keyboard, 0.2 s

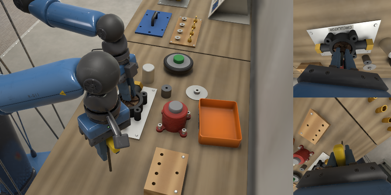R -78 552 400, 0 100 0, -79 0 -61, 22. L -46 643 677, 20 97 -14, 55 1 84, 16. Base. Camera 711, 1 70 72, 100 -2 0

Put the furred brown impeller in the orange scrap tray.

R> x22 L> r33 x16
